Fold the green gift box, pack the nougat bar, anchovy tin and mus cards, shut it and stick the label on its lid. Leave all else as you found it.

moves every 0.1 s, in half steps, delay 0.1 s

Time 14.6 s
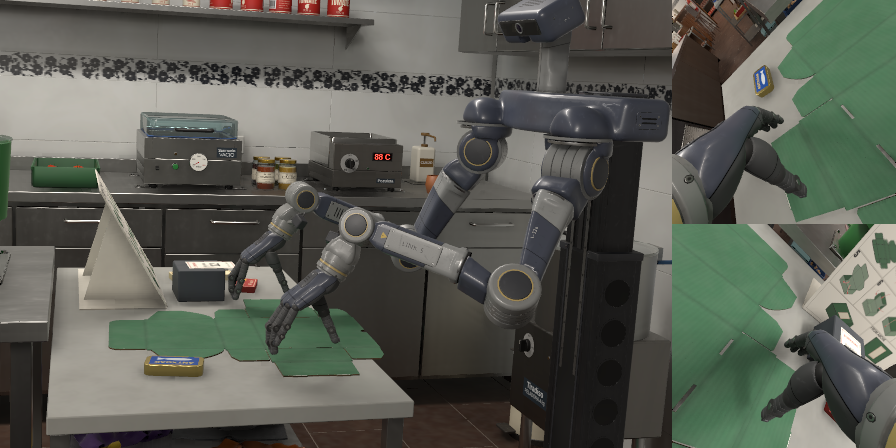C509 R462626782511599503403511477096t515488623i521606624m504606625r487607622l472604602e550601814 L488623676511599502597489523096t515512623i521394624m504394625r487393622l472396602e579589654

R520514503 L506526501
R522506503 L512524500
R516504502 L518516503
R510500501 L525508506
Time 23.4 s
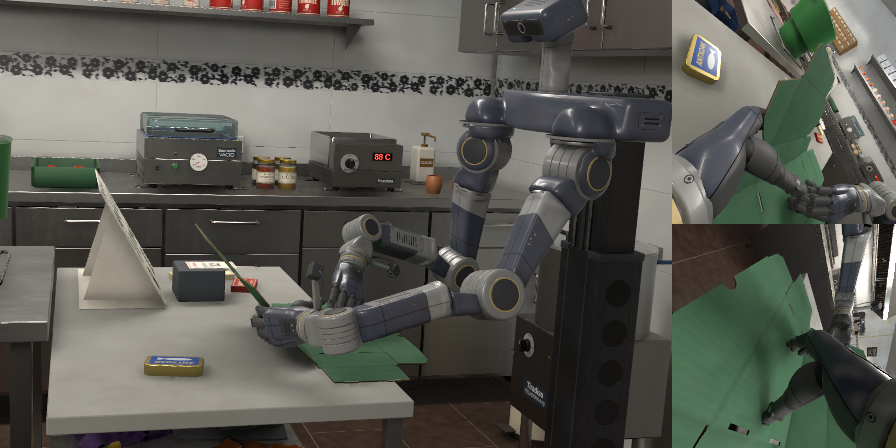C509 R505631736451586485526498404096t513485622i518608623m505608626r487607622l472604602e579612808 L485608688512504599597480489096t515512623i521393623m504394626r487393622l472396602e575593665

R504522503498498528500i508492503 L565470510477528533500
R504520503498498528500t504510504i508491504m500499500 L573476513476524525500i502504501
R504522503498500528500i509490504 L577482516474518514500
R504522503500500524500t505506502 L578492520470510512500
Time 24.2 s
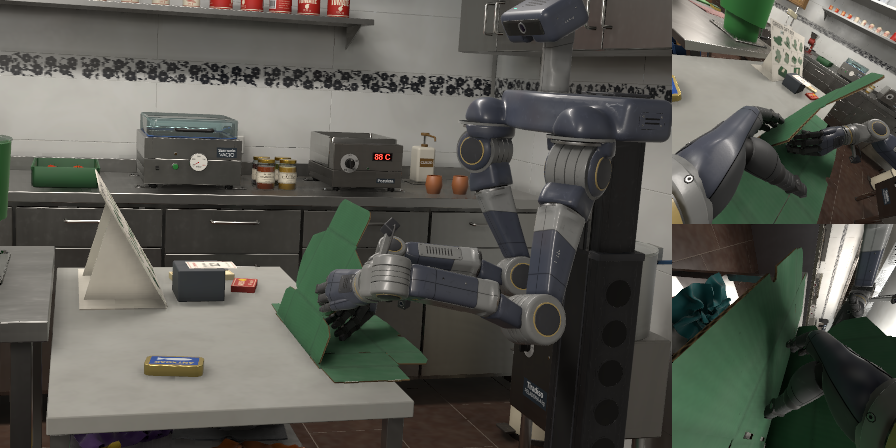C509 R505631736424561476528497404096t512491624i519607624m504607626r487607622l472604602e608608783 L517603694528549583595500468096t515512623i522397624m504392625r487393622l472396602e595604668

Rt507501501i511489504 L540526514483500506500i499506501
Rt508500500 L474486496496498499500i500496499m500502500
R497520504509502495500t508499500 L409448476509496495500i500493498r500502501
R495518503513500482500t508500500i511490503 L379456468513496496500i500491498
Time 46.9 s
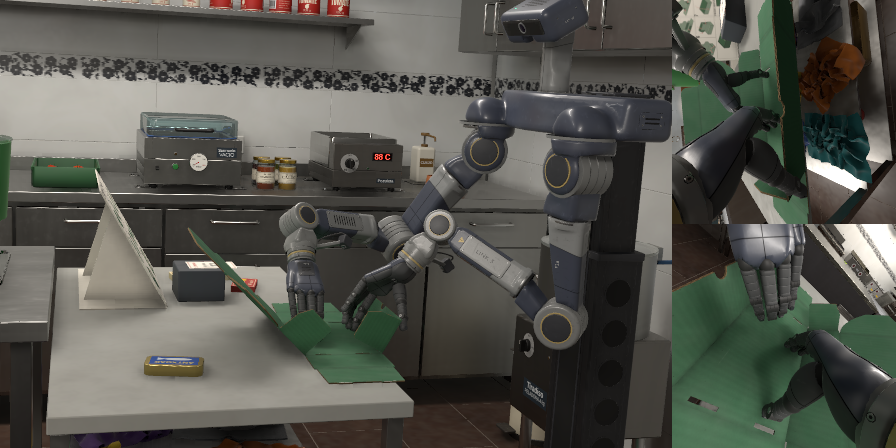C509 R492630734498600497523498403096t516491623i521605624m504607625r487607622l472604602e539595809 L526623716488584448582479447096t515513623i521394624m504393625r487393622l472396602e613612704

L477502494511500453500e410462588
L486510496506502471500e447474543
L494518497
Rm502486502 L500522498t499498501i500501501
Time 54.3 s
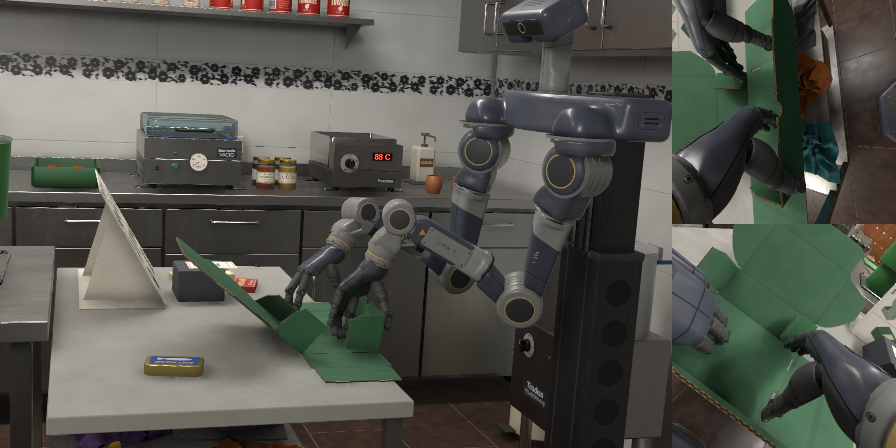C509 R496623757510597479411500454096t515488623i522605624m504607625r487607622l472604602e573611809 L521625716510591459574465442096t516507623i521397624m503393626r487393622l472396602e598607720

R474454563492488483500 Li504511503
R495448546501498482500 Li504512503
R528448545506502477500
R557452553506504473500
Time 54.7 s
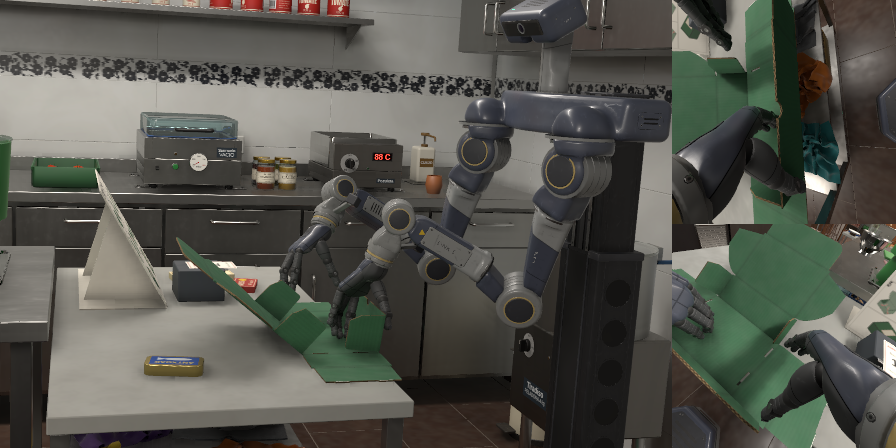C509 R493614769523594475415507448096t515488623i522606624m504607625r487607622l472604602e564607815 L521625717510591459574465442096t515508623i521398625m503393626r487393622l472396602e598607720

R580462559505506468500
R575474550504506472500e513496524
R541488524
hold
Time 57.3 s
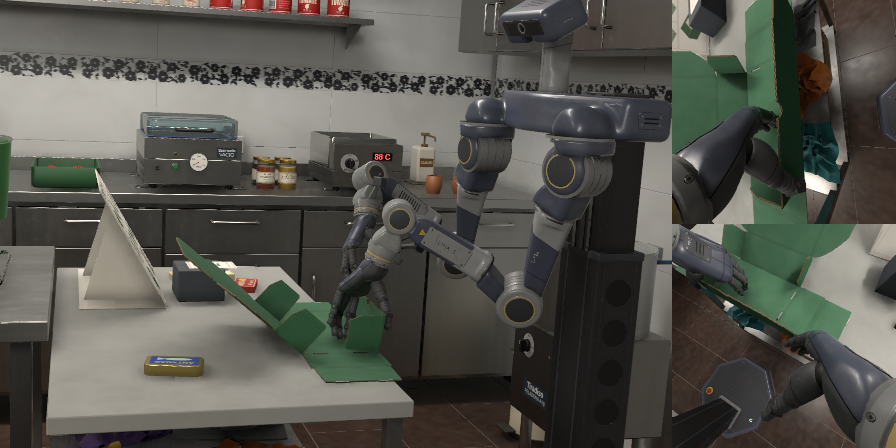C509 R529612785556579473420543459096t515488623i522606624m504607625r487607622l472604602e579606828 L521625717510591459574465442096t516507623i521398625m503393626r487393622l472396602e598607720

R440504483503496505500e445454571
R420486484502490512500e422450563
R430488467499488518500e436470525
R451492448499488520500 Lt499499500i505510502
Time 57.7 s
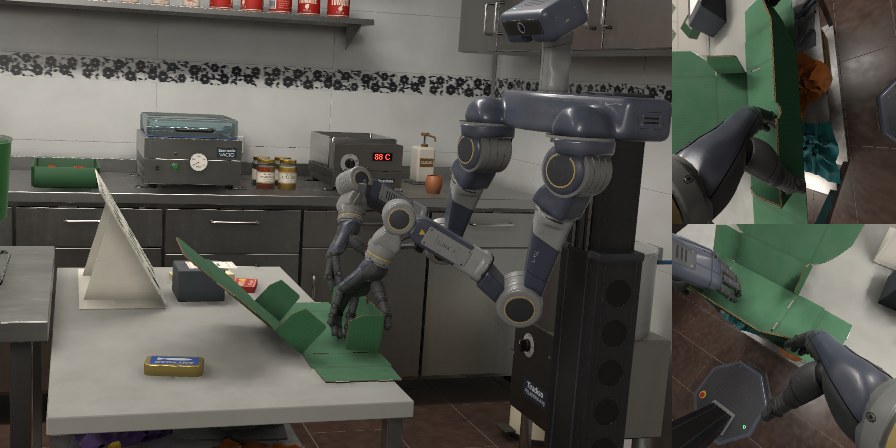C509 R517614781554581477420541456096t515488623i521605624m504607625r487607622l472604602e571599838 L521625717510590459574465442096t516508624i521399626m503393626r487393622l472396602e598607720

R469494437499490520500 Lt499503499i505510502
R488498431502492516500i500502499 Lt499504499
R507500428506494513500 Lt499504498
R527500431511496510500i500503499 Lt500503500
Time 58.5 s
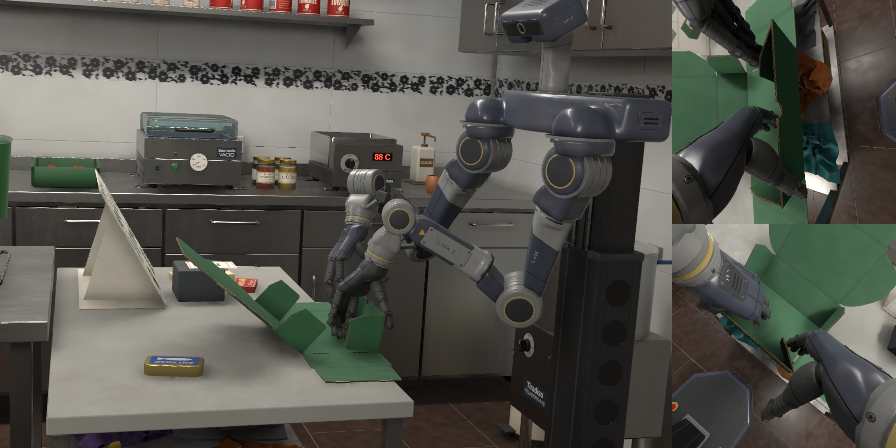C509 R521613756542590491419533452096t515488623i520607623m504607625r487607622l472604602e556597832 L521625716510591459574465442096t516514622i521398625m503393626r487393622l472396602e598607720

R522502491i502499500
R482498509496500497500 Lt499498501
R439492529487502492500i501498500 Li504512503
R428492552478508487500i500497501 Lt499497501
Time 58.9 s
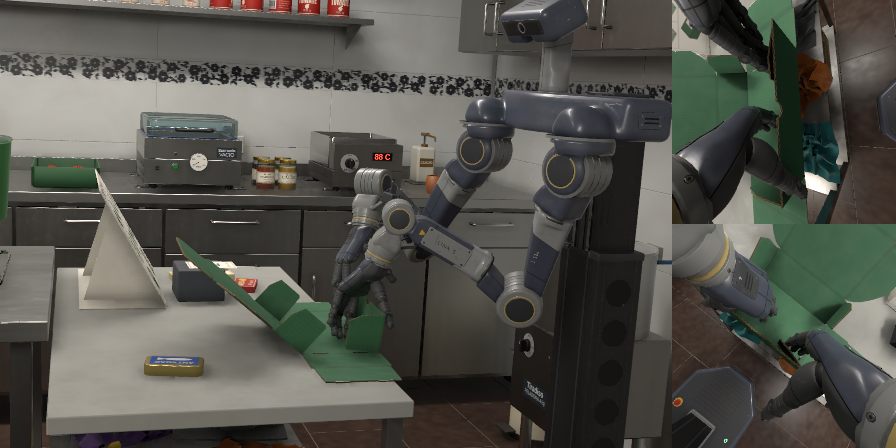C509 R521613756544589491418536455096t515488623i522607623m504607625r487607622l472604602e555597830 L521625716510591459574465442096t515514622i521398625m503393626r487393622l472396602e598607720

R445498573470516481500i499498501 Li504511503
R469500560476514484500i499500501
R488498525489506492500 Lt499497500i504510502
R500500502498502498500 Li504509502
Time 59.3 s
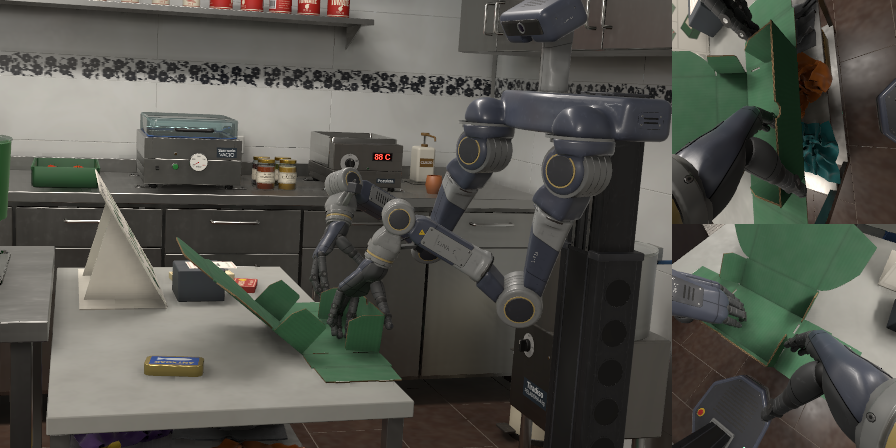C509 R511612768552581472419537455096t515488623i521606624m504607625r487607622l472604602e561598834 L521625716510590459574465442096t515512623i521399626m503393626r487393622l472396602e598607720

Lt500499500
Li504509502
hold
Li505509502
Lt499499500
hold
Lt499498500i504509502
Lt500498500
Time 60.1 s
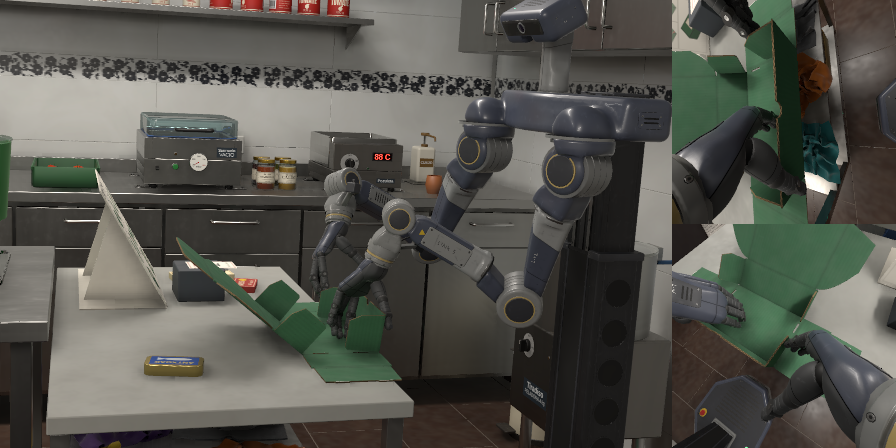C509 R511612768552580471418537456096t515488623i521606624m504607625r487607622l472604602e561598834 L521625716510591459574465442096t516508623i521398625m503393626r487393622l472396602e598607720

hold
hold
Li504510502
hold
hold
Lt499499500i504512503
hold
Lt498499500
Li504510502
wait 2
Lt499500500
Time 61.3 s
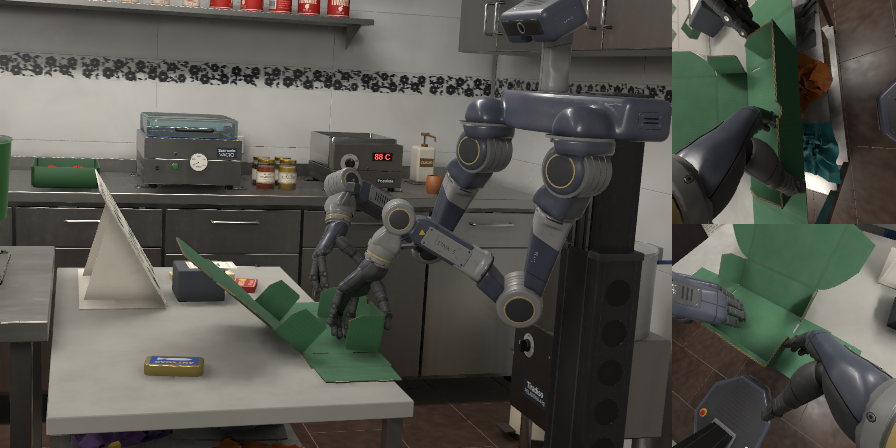C509 R511612768552580471418537456096t515488623i521606624m504607625r487607622l472604602e561598834 L521625717510591459574465442096t515508623i521399625m503393626r487393622l472396602e598607720

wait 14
R513506520492520483500
R526512542487542464500e560526493
R530512553484550457500e567526488
R528512553484550457500e564526479
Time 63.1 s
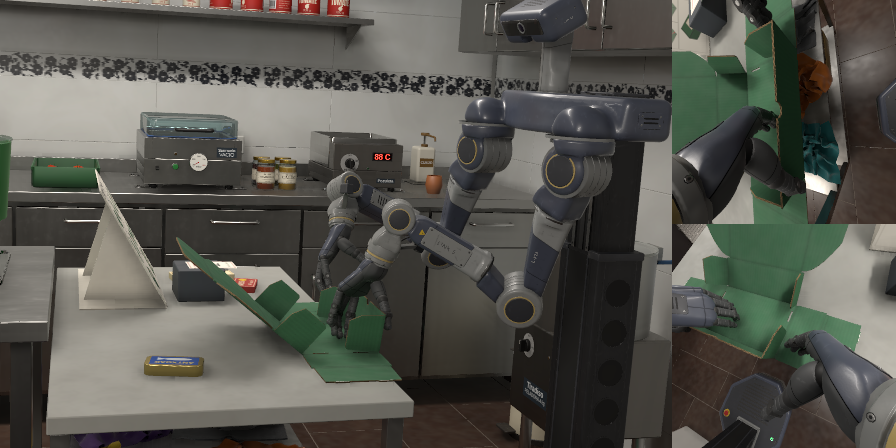C509 R515614775558565451419552473096t515488623i521606624m504607625r487607622l472604602e571603832 L521625717510591459574465442096t515508623i521399625m503393626r487393622l472396602e598607720

R522512554484550457500e556524474 Lt500499500
R518514553484548459500e547518473
R512516554484548459500
R506520555484546459500
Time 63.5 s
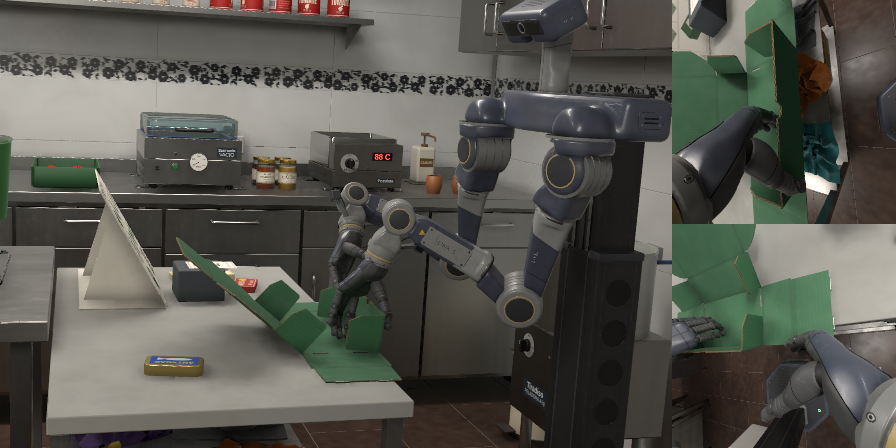C509 R519615785552542426430571491096t515488623i521606624m504607625r487607622l472604602e581606827 L521625717510591459574465442096t516507623i521398625m503393626r487393622l472396602e598607720

R496526554484546461500 Lt500501500
R490532551486546461500
R490542555484546459500
R490546551483544463500 Lt499500500
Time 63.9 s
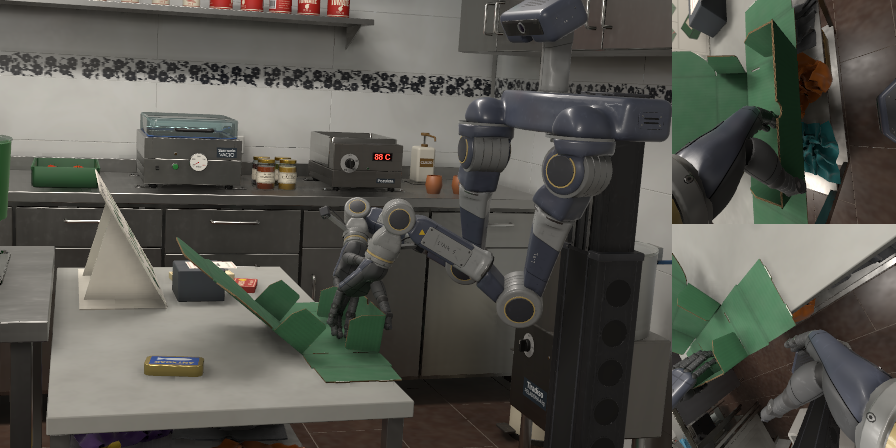C509 R517621796531518407455589502096t515488623i521606624m504607625r487607622l472604602e585608823 L521625717510591459574465442096t516508623i521398625m503393626r487393622l472396602e598607720

R476532513491528478500
R462516472499510492500e486496512
R458504459
R465492466
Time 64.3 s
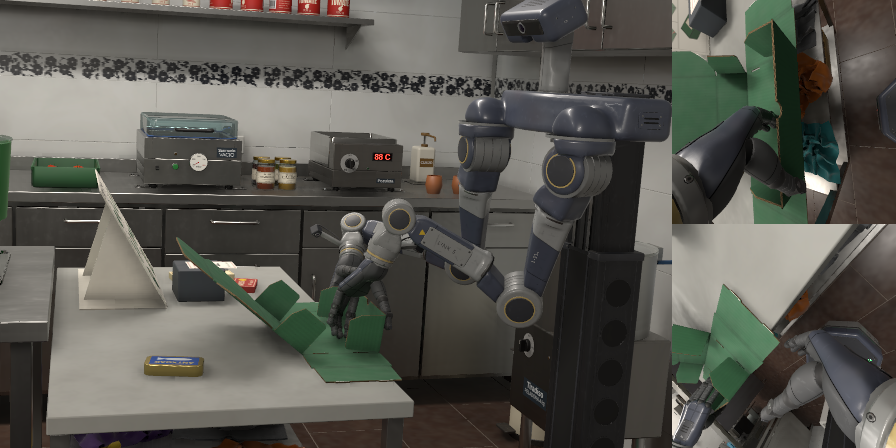C509 R510627797516508402469595503096t515488623i521606624m504607625r487607622l472604602e585609822 L521625717510591459574465442096t516508623i521398625m503393626r487393622l472396602e598607720

R480464483501500506500
R497436493500498512500
R508418487504486529500 Li504511502
R511418477507476546500
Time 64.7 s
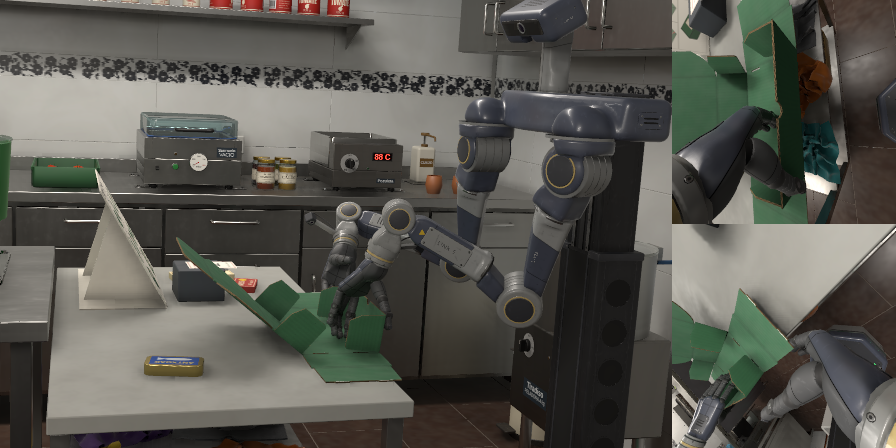C509 R507615793519512403458591502096t515488623i521606624m504607625r487607622l472604602e582607825 L521625717510591459574465442096t516508623i521399625m503393626r487393622l472396602e598607720

R511430467502468557500e501498506
R506448462495462562500 Li504512503
R485474463489462563500 Lt498499500i504513503
R463498466484466564500 Li504512503
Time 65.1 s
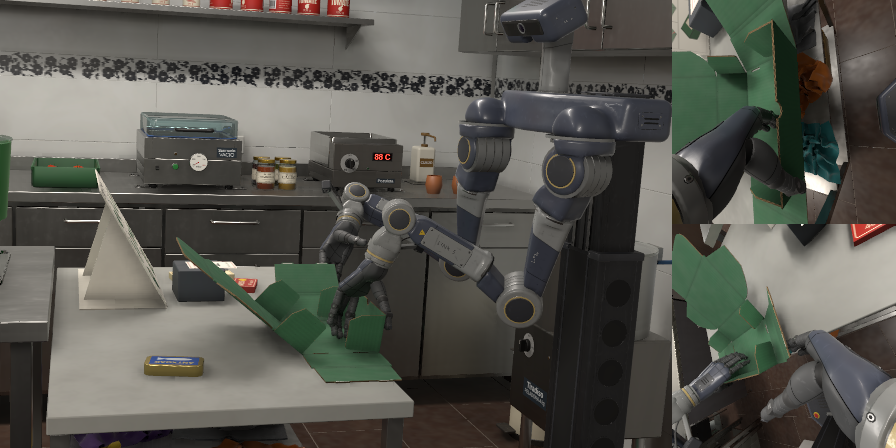C509 R509604788535522409427567488096t515488623i520606624m504607625r487607622l472604602e581607826 L521625717510591459574465442096t516508623i521398625m503393626r487393622l472396602e598607720

R444520471482474564500i501500500 Li505511502
R431532475480482564500
R425538473481492556500i502500500 Lt499500500
R420540468483504544500 Li504512503
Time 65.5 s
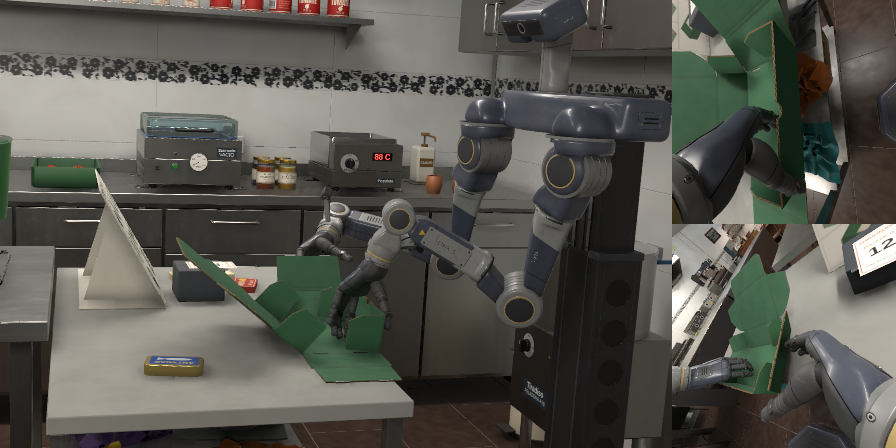C509 R496609782540527412409524466096t515488623i520605624m504607625r487607622l472604602e575606826 L521625717510591459574465442096t515508623i521399625m503393626r487393622l472396602e598607720

R407542460493514519500e453488501
R394540452501518494500i501501500e436476511
R386534451503514480500e406462508 Li505510502
R388526449502506476500i499500500e385446497 Lt500499500
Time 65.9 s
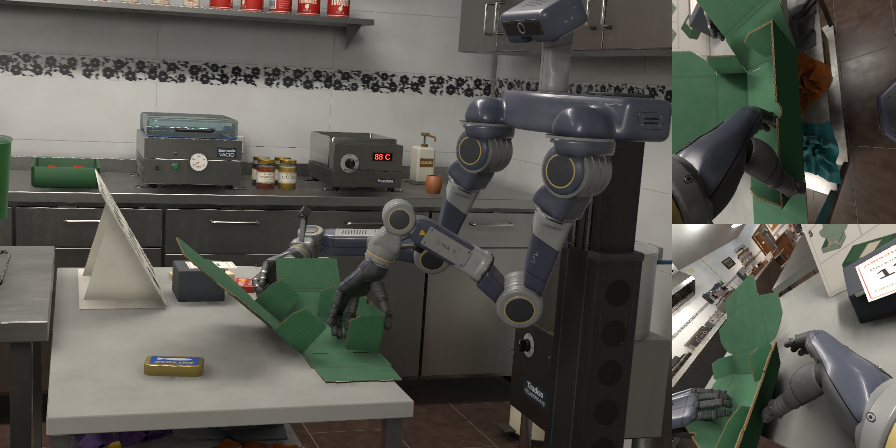C509 R471618772530526408405516474096t514487623i522606624m504607625r487607622l472604602e558601826 L521625717510591459574465442096t515508623i521399626m503393626r487393622l472396602e598607720

R428512441500488476500
R476500434495474479500t502502501
R504494436492470483500
R515490444492470489500 Li504510502
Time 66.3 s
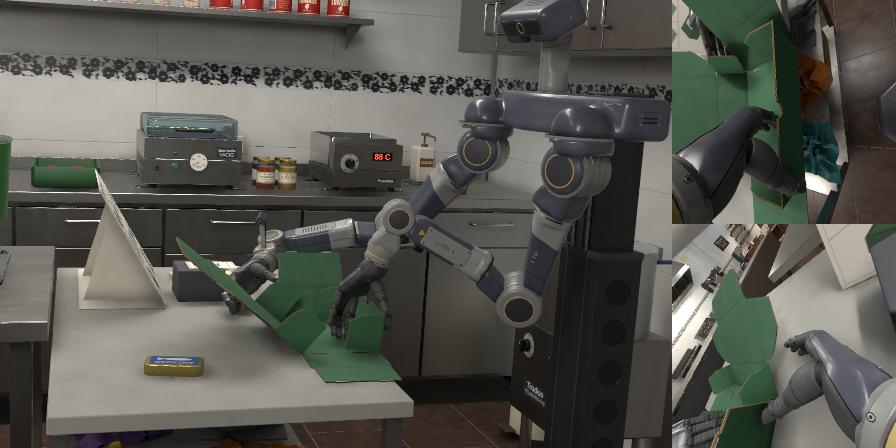C509 R462620761545518413413528461096t514486622i521606624m504607625r487607622l472604602e540591822 L521625717510591459574466442096t516508623i521399626m503393626r487393622l472396602e598607720

R529490458491474495500t502503501
R544490474488478500500t501503501
R558490491487486504500 Lt499500500
R566490502489496508500
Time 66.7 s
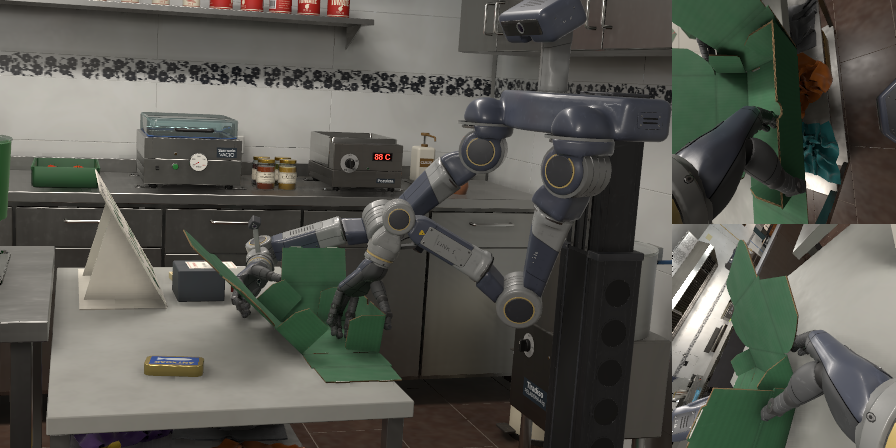C509 R470617754562510422423527442096t516489623i521606624m504607625r487607622l472604602e532587815 L521625717510591459574466442096t516508623i521399625m503393626r487393622l472396602e598607720

R564494508493500509500 Li504511502
R553496508495500505500
R540498506498502502500t500499500e544524515
R530498502e534518513 Li504510502
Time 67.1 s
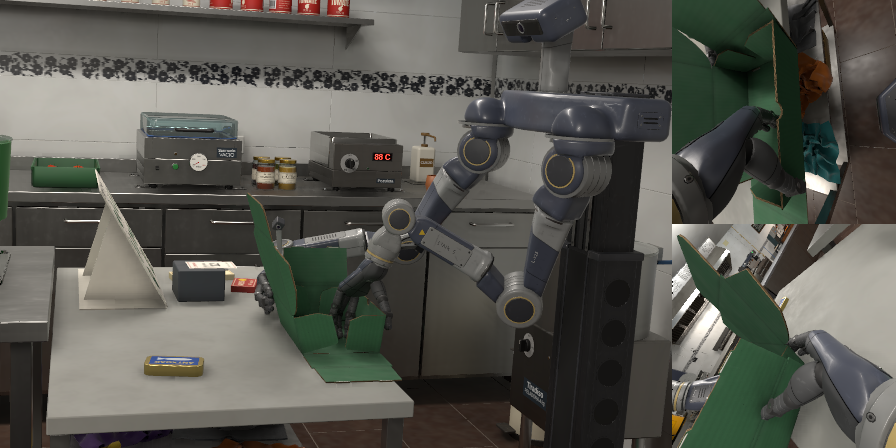C509 R482616756561508421422519441096t516489623i521607624m504607625r487607622l472604602e546597820 L521625717510591459574465442096t516508623i521399625m503393626r487393622l472396602e598607720

R518498501500502500500e519510505
Rt501500500m500499501
Rm500498501
Ri499498501
hold
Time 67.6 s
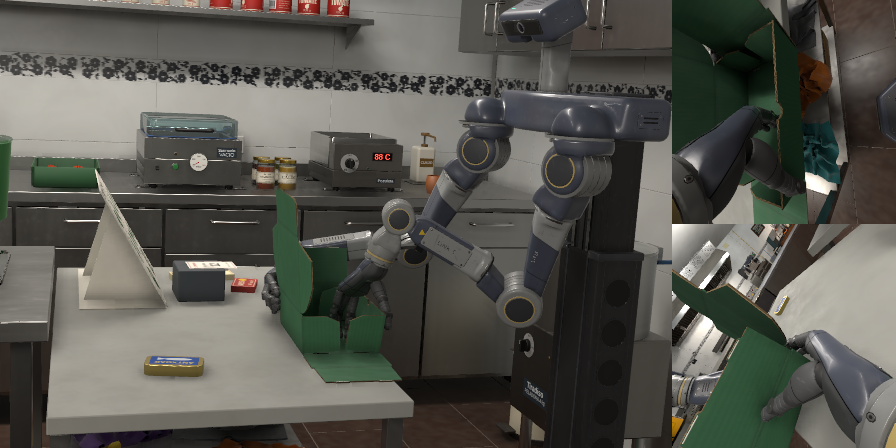C509 R485616756560508421421519442096t515488623i521607624m504608625r488608621l472604602e551599821 L521625717510591459574465442096t516508623i521399625m503393626r487393622l472396602e598607720

Rm500497501
R503500496500500498500t501500500
Rm500498500
hold
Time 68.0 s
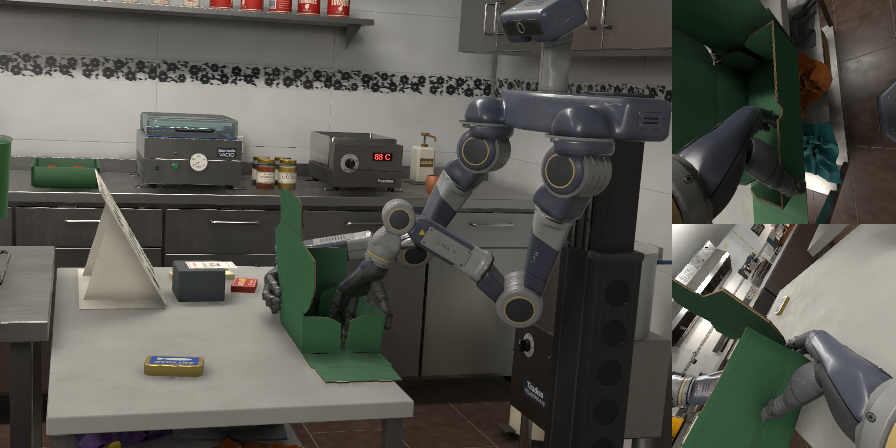C509 R485616756560508421421519442096t515488623i521604625m504606626r488607621l472604602e551599821 L521625717510591459574465442096t516508623i521399625m503393626r487393622l472396602e598607720

Ri500501500
hold
Ri500502499 Li503509502
hold
hold
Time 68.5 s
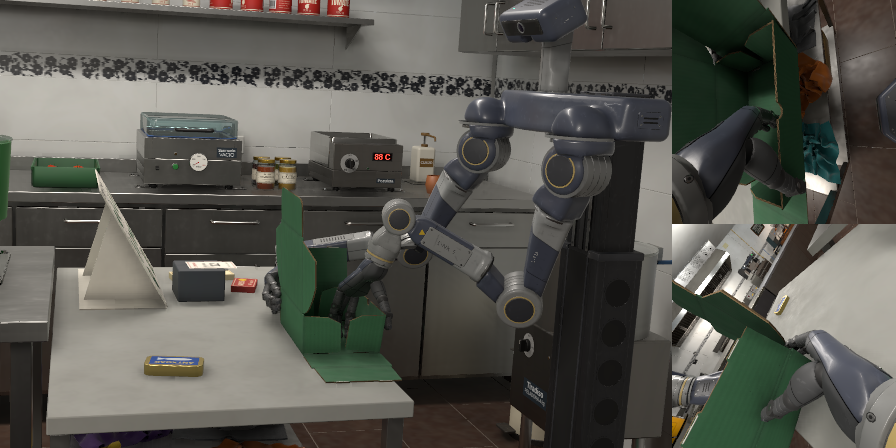C509 R485616756560508421421520442096t515488623i521605624m504606625r488607621l472604602e551599821 L521625717510591459574465442096t516508623i521399625m503393626r487393622l472396602e598607720

Rm499499500
hold
hold
hold
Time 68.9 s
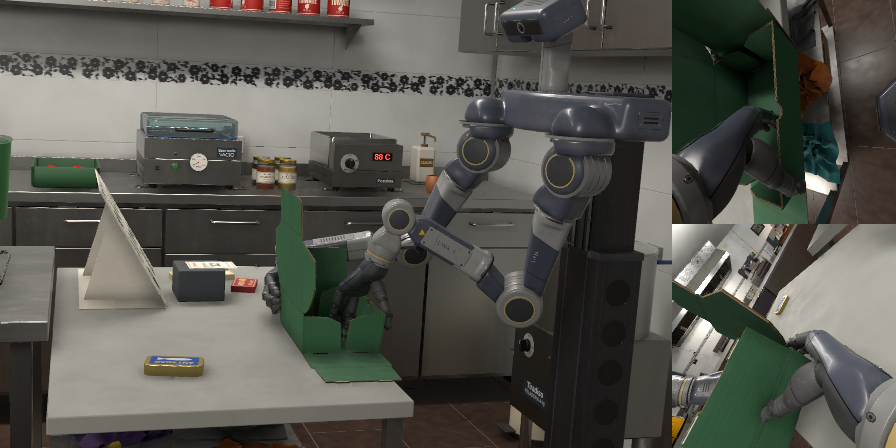C509 R485616756560508421421520442096t515488623i521606624m504606625r488607621l472604602e551599821 L521625717510591459573465442096t516508623i521399625m503393626r487393622l472396602e598607720

Rt500501500
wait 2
Rt501502500m500498501
hold
Rt501503501
Rt501503501
R501500496t501504501
Rt500501501m500509498r499509497l498504497
Rt500499500m500515496r498514494l496504497
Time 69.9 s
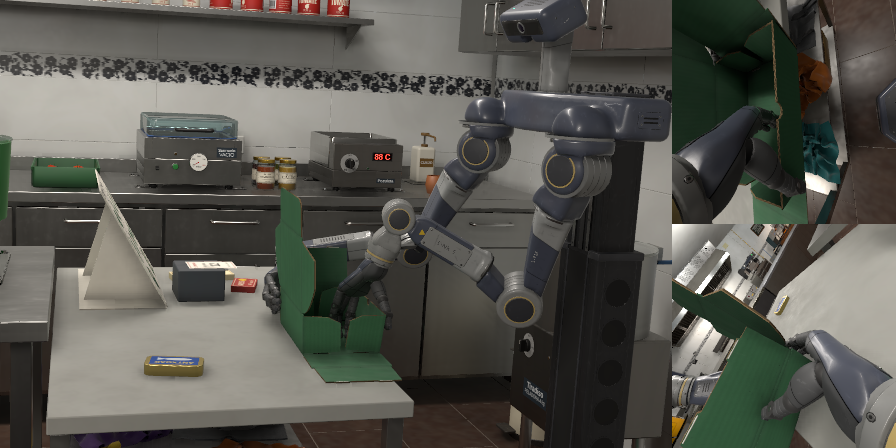C509 R485616756560508421421520442096t515489623i521606624m504606626r488607621l472605602e551599821 L521625717510591459573465442096t516508623i521399625m503393626r487393622l472396602e598607720

Rm500515496r498514494
Rm500512496r498514493l497504497
Rr499512493
Rt500501500m500503500r499510494 Li504510502
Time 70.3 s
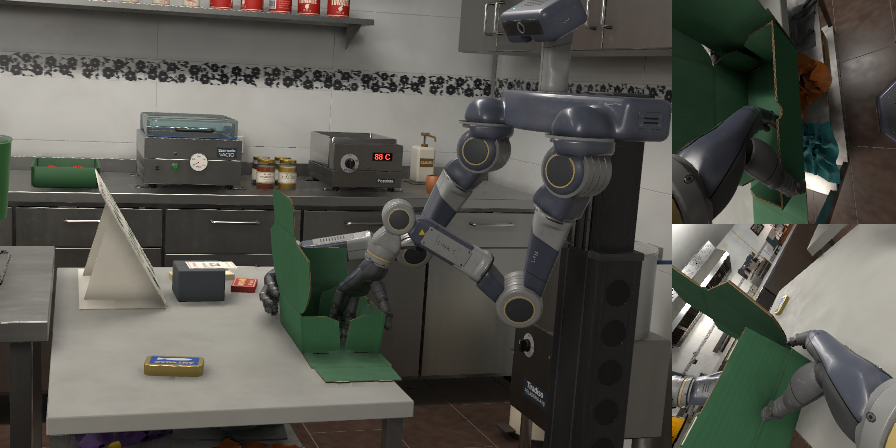C509 R485616756560508421421520442096t515488623i521607623m504624621r485625614l469606601e551599821 L521625717510591459573465442096t516508623i521399625m503393626r487393622l472396602e598607720

Rl499504497
hold
hold
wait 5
R503490496507502479500
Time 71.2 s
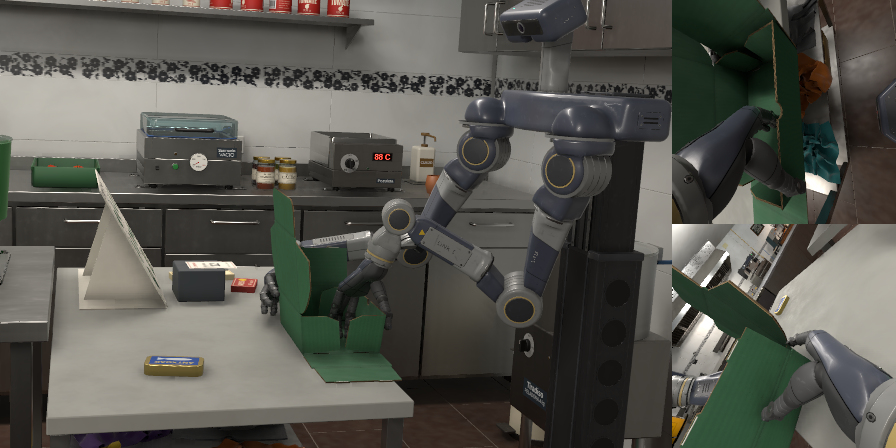C509 R485616756560508421421520442096t515488623i521607623m504626621r485633609l469607600e551599821 L521625717510591459574465442096t516508623i521400625m503393626r487393622l472396602e598607720

R501480496514506458500
R501476492521514453500
R506476487526524459500
R515484480529536482500 Li504509502
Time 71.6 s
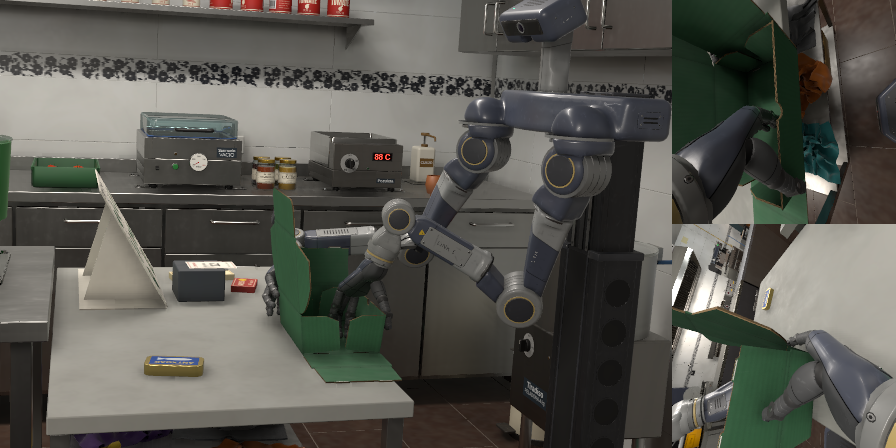C509 R485612755555501417427548452096t514488623i521608623m504626621r485633609l469607600e552599823 L521625717510591459573465442096t516508623i521400625m503393626r487393622l472396602e598607720

R520492475530544504500e583538496
R520498477525540522500
R519504479520530531500
R517510482511522534500l498504497
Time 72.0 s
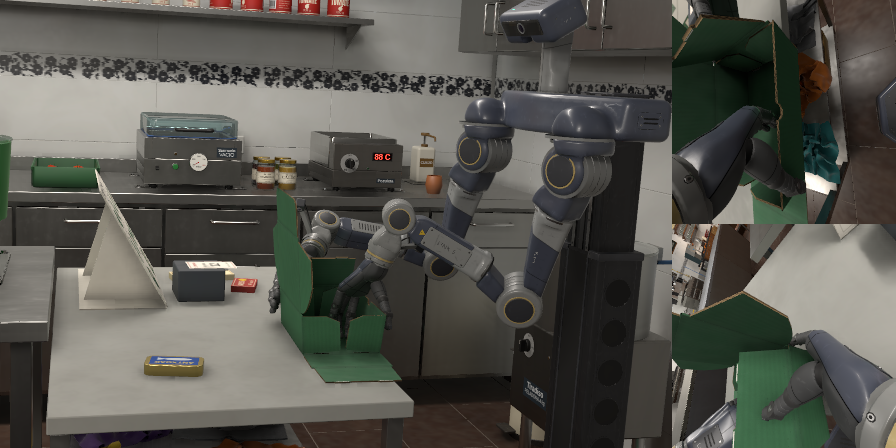C509 R487611751524523406412547489096t516489623i521608623m504626621r484633609l469608600e572608820 L521625717510591459573465442096t516508623i521400626m503393626r487393622l472396602e598607720

R514514486505514537500t498500500
R512518490501506536500t496499500
R509520493497500532500t494499499i501497501l499504497
R507514497499498520500t493499499i502498501l499504497
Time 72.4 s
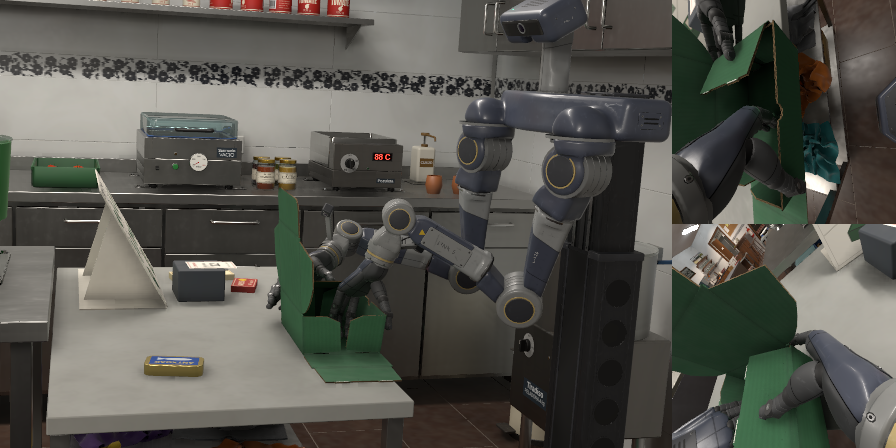C509 R488614749511527404403523495096t519489623i520609623m504626621r485633609l467610599e584612808 L521625716510591459573465442096t516508623i521400626m503393626r487393622l472396602e598607720

R503508496501498508500t492498499l499504497
R501506494
R499506494
hold
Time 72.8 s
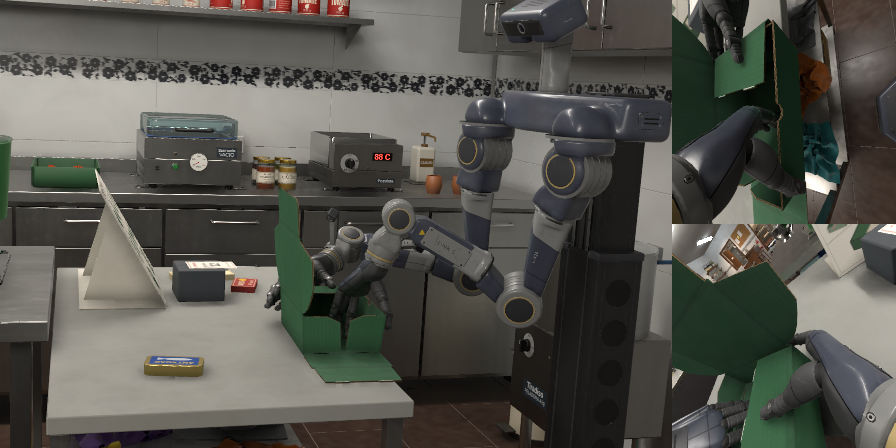C509 R488614749510528404402520496096t516489623i521610623m504626621r485633609l466614596e585612807 L521625717510591459573465442096t516508623i521400626m503393626r487393622l472396602e598607720

hold
hold
hold
hold
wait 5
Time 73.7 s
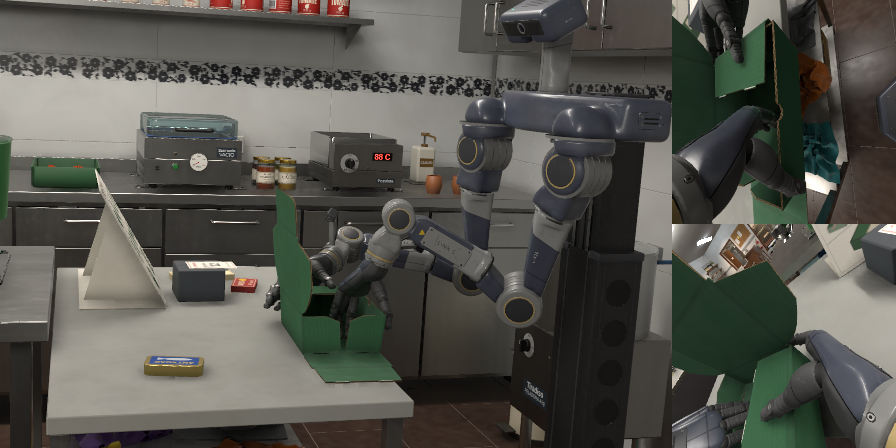C509 R488615749510528404402520496096t516488623i521609623m504626621r484633609l466614595e585612807 L521625716510591459573465442096t516508623i521400626m503393626r487393622l472396602e598607720

Lt500499500
hold
hold
hold
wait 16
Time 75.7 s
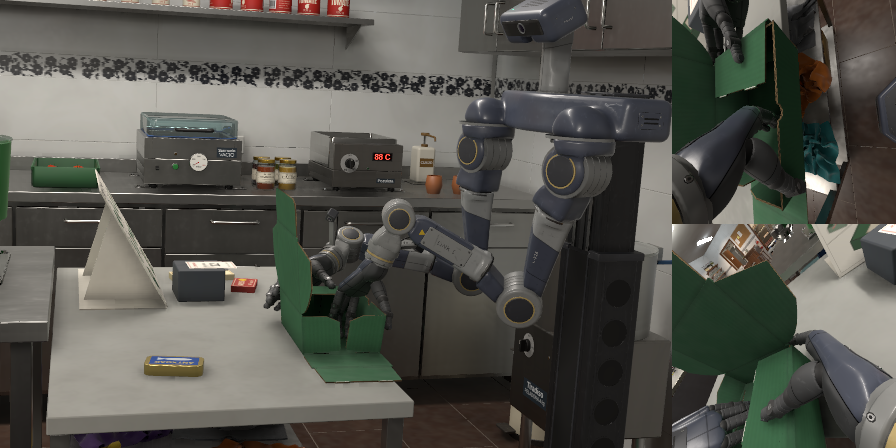C509 R488615749510528404402520496096t516488623i521609623m504626621r484633609l466614595e585612807 L521625717510591459573465442096t516508623i521400626m503393626r487393622l472396602e598607720

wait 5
L509498491489500492500
L513468496488502498500
Rl499504496 L520436503487502516500t499501501i501502501
Rt496502500 L529422510492502529500t499504501i497491499
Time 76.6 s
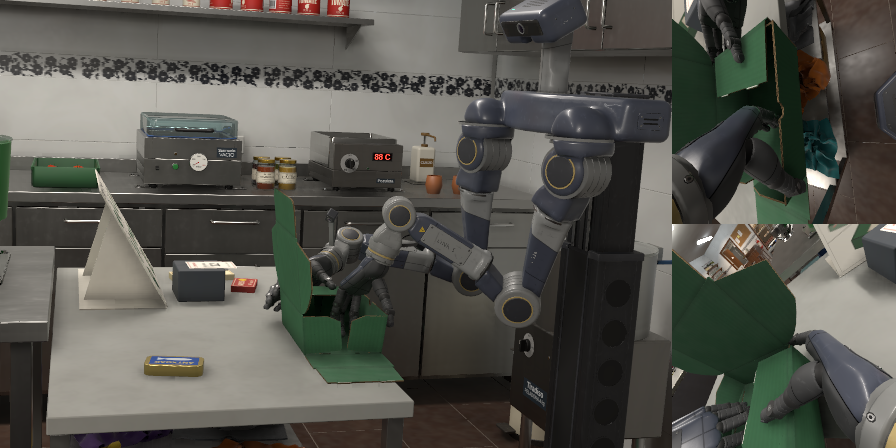C509 R488615749511528404402520495096t515486622i522609623m504626621r484633609l466614595e585613807 L522622716510589456573463443092t516508623i524408627m503393626r487393622l472396602e597607720

L511438524512510526500i497488497
Rl499504496 L481460532532520515500t500502500i497489497
L460474526543526509500t500501500e468482524
L450482521547530509500
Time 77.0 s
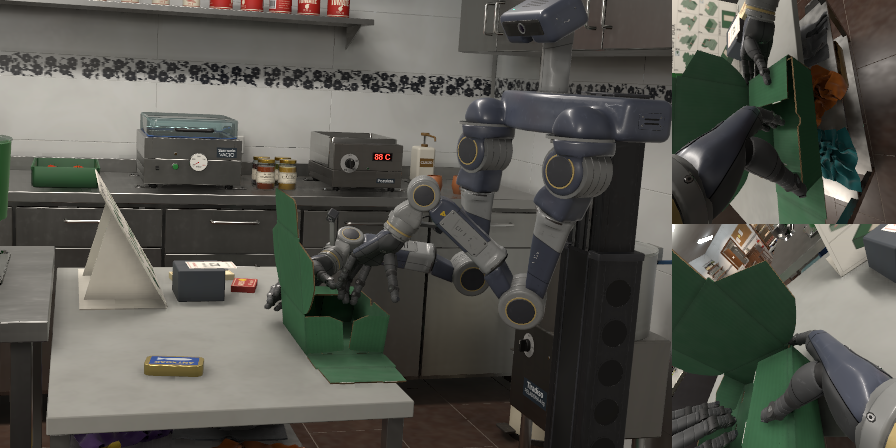C509 R488615749511528405402520495096t515487622i522609623m504626621r485633609l466616593e585612807 L522609721491593464573482435096t515512623i522397625m503393626r487393622l472396602e599607720

L451486515549530509500
L454492509549530509500
L457498506547532509500
L459506504547532509500
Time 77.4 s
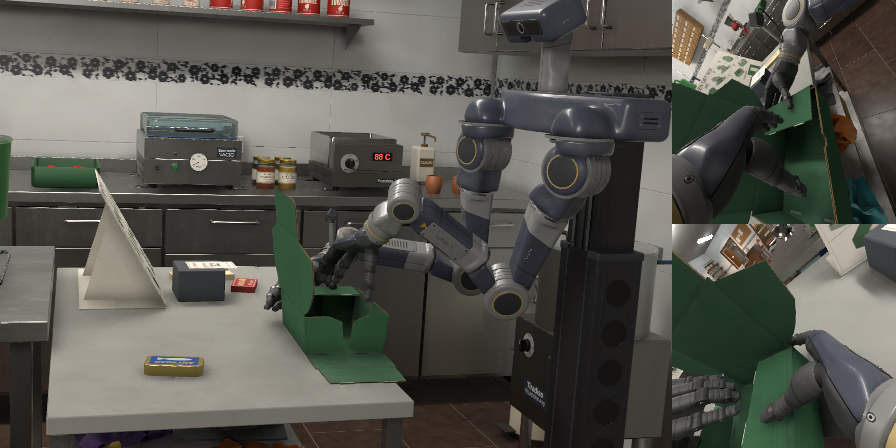C509 R488615749511528405402520495096t516486622i522608623m504626621r485633609l465618591e585612807 L511606726481598502556513418096t515512623i521394624m503393626r487393622l472396602e590603723

L461512502547532509500e451478493
L464520499545532509500e447476488
L468528497543532509500
L474536496539530508500
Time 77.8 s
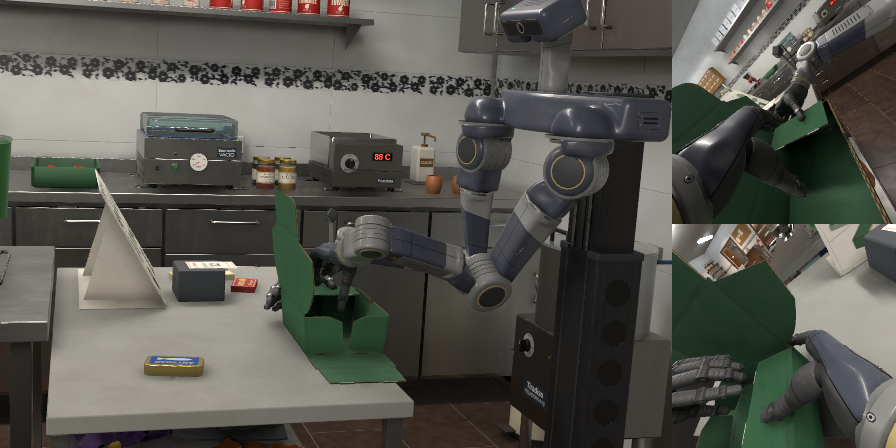C509 R488615749511528405402520495096t516486622i522608623m504626621r485633609l465618591e585612807 L501609728480589541533545417096t515513623i521394624m503393626r487393622l472396602e578599721

L486548498524518504500
L498558500508506501500
R502500500 L504550501
L504532501
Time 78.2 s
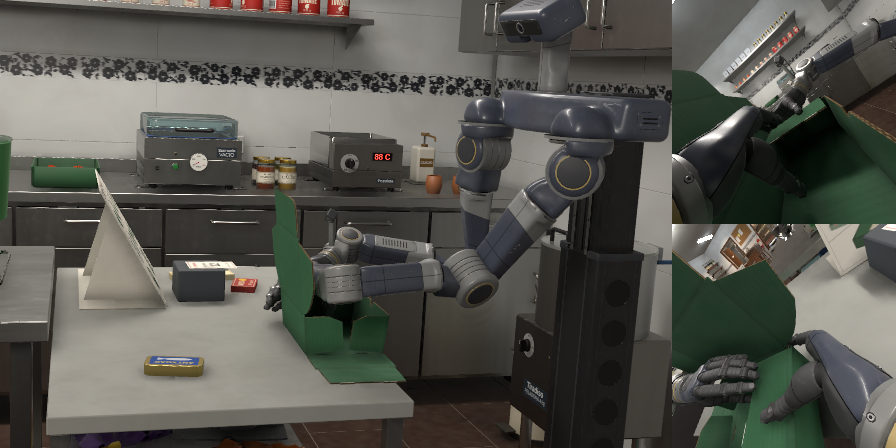C509 R488615749511528405402520495096t516486622i522608623m504626621r484633609l465618591e585612807 L498618728485579560520562424096t515513623i521394624m503393626r487393622l472396602e572597715

L502518500
hold
Lm501502500
Lm501503500
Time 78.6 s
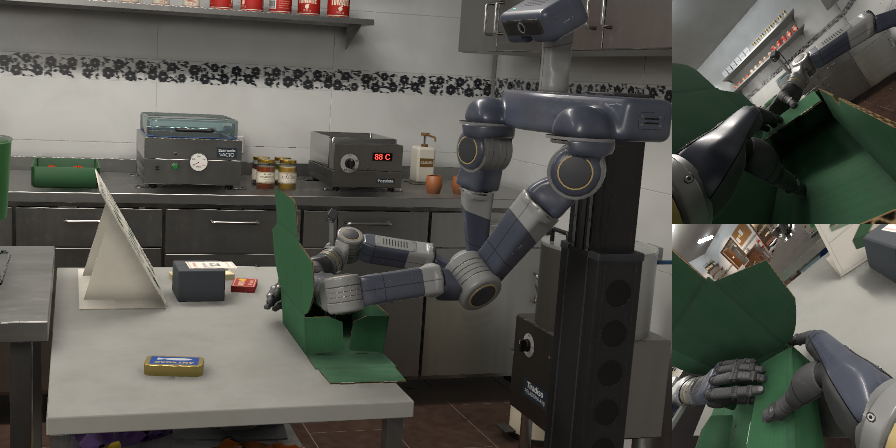C509 R488615749511528405402520495096t513487622i522608623m504626621r485633609l465618591e585612807 L498621728484579559520561424096t515511623i521393624m504392625r487393622l472396602e572597714

R497500504500500498500t501507502i499493502m500477504r503473512l504491508
R484498526502500488500t502518502m500469504r503462513l507477515 Lt500502499i500502500
R470496552505500479500l506479514 Li500502501m500503500
R466498578505500482500r501483502e453480568 Lt500503499
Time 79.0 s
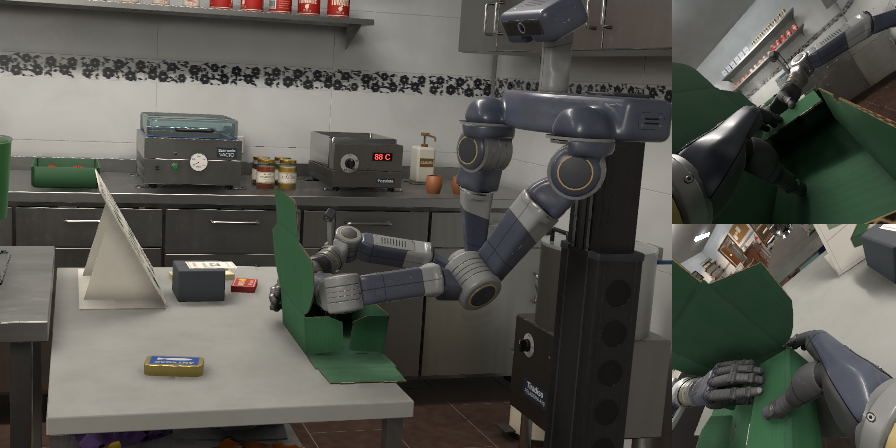C509 R487615751512528405403524495096t515493624i521603625m504606625r487611620l469610599e582612810 L498621728484579559520561423096t515511623i521394624m504392625r487393622l472396602e572597714

R471498589503498496500t500507500m500488500r500488500 Lm500503500
R489490563508490515500t500505500m500488500r500489500l500491503 Lt499503499
R506482527516480531500t500503500i500499500m500493500r500495500l500491503 Lm500503501
R515480508519472537500t500508500i500489501m500500499r500501500l500496501
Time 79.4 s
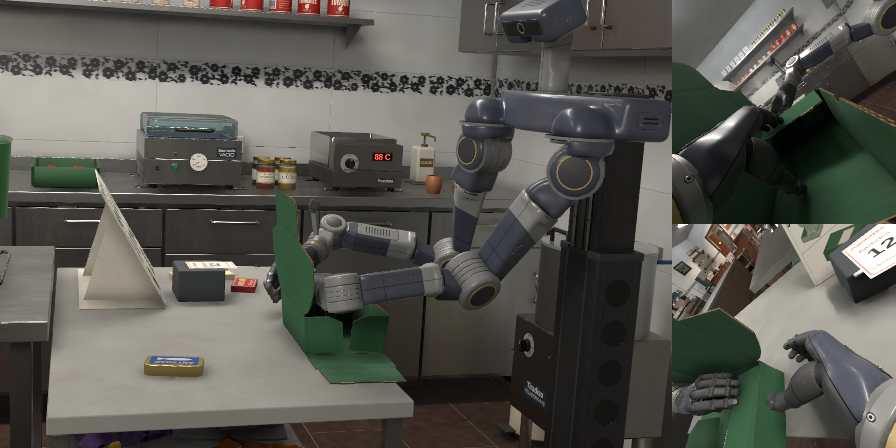C509 R481614768517534407403524491070t515508624i521601625m504586625r488587622l472592608e574608822 L498621728484579559520561423096t516512623i521394624m504393625r487393622l472396602e572597714

R518482505518468539500t500498500i500496500m500497500r500497500l500495500 L504512501
R518482505516466539500t500501500i500490500r500495500l500496500
R521484505516464539500i500490500r500495500 Lt499503498
R524486504518462539500i500489500
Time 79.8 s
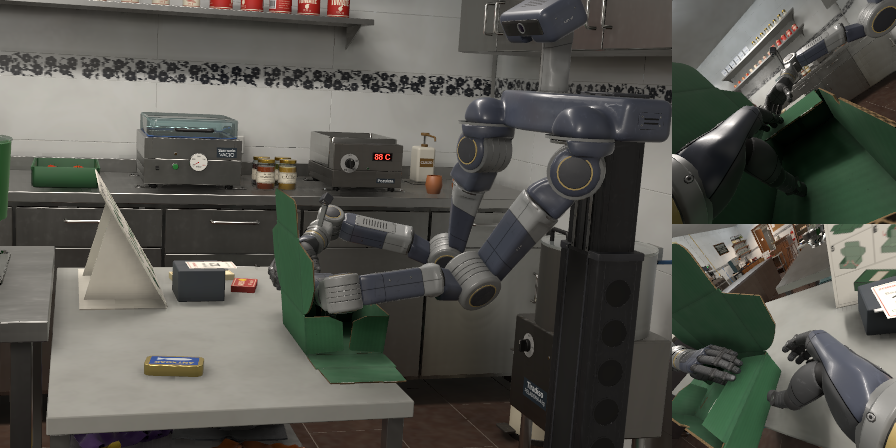C509 R485611770525552419405498469063t515510625i521592626m504583625r488584622l472585609e571605826 L498621728484579559520561423096t516512623i521394624m504393625r487393622l472396602e572597714

R526486502519462537500t500509499i500498500m500497499 Lt499502498m499503501
R526490500513466532500t501523497i500494500m500494499e487486520 Lt499500499
R527496498510470526500t500502500i500498500m500499500 Lt499499500
R523498495509476520500t500493501m500502501 Lt499497501
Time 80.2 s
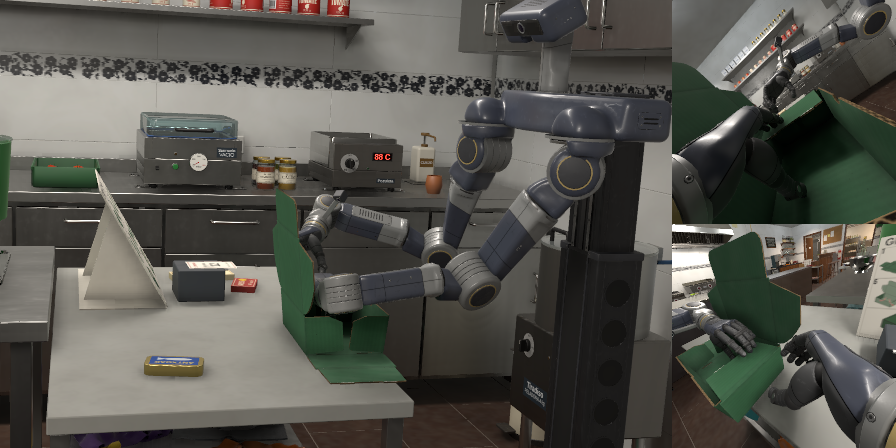C509 R491609771529568433420479444042t516524623i521583626m504579625r488583622l472585609e568603830 L498622728484579559520561423096t515512621i521394624m504393625r487393622l472396602e572597714

R522498491508480517500 Lt500495502
R521498483509476522500m500502500 Lt500495502
R520496473514466526500
R519494466517456535500 Lt500499501m500504501
